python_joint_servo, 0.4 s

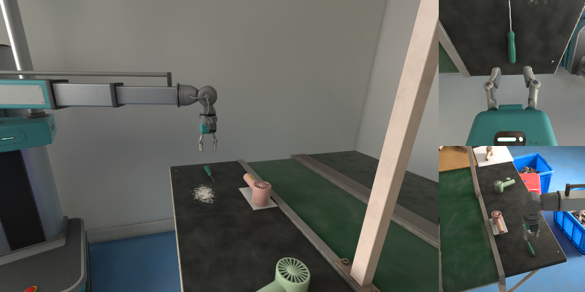R joints -60 178 182 0 -90 76, 473 727 852, 0 0 -100, -28 -96 0, 39. Torso joints 547. Camera 1156 355 1112, -81 50 -31, 52 85 1
arm.servo_j([-1.043, 0.178, 0.182, 0.001, -1.566, 1.330])
arm.gripper.move(0.039)
torso.move(0.547)

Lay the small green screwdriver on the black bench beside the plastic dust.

torso.move(0.567)
